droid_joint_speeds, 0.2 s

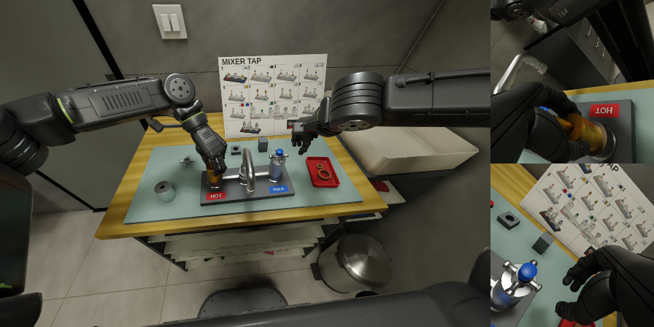R joints 138 57 -125 134 76 -67 78, 447 -188 143, 0 0 -100, 100 -1 0, 20, tips 13 23 105, 20 56 105, 5 56 105, -8 34 55, -18 33 50. L joints 103 31 -101 92 137 -79 -83, 437 53 97, 0 0 -100, 74 67 0, 27, tips 12 -20 104, 21 -59 105, 6 -60 105, -9 -36 47, -18 -36 43. Torso joints 626. Base. Head -6 48. Camera 132 -8 445, 67 -7 -74, -10 -99 0

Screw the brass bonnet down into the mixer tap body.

[0.00, 0.00, 0.00, 0.00, 0.00, 0.00, 0.00, 0.75, 0.000, 0.000, 0.000, 0.000, 0.000, 0.000, 0.000, 0.000, 0.000, 0.000, 0.000, 0.000, 0.000, 0.000, 0.000, 0.10, 0.00, -0.16, 0.02, 0.10, 0.10, -0.05, 0.83, -0.002, 0.105, 0.030, 0.010, -0.060, 0.015, -0.004, -0.051, 0.016, 0.000, 0.000, 0.000, 0.000, 0.000, 0.000, 0.001, 0.000, 0.000, 0.00, 0.00, 0.00]
